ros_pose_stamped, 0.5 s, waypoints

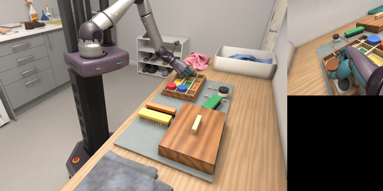R 298 535 868, 30 72 -63, 93 -37 1, 40, tips 15 9 124, 15 84 126, 6 43 74, -10 40 66, -21 40 59. Base. Camera 963 -409 1359, -66 55 -51, 64 77 0
pose: {position: {x: 0.2981, y: 0.5352, z: 0.8678}, orientation: {x: -0.748, y: -0.507, z: -0.358, w: 0.236}}
gripper: {position: 0.0398}
thumb: {thumb_x: 0.0150, thumb_y: 0.0090, thumb_z: 0.1244}
index: {index_x: 0.0150, index_y: 0.0844, index_z: 0.1255}
middle: {middle_x: 0.0064, middle_y: 0.0432, middle_z: 0.0740}
ring: {ring_x: -0.0102, ring_y: 0.0400, ring_z: 0.0663}
little: {little_x: -0.0211, little_y: 0.0395, little_z: 0.0594}
base: {forward: 0.0000, left: 0.0000, turn_left: 0.000}

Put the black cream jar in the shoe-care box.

pose: {position: {x: 0.3507, y: 0.5291, z: 0.8985}, orientation: {x: -0.755, y: -0.495, z: -0.361, w: 0.231}}
gripper: {position: 0.0401}
thumb: {thumb_x: 0.0155, thumb_y: 0.0083, thumb_z: 0.1244}
index: {index_x: 0.0151, index_y: 0.0851, index_z: 0.1255}
middle: {middle_x: 0.0064, middle_y: 0.0436, middle_z: 0.0735}
ring: {ring_x: -0.0102, ring_y: 0.0399, ring_z: 0.0662}
little: {little_x: -0.0207, little_y: 0.0396, little_z: 0.0595}
base: {forward: 0.0000, left: -0.0001, turn_left: 0.000}
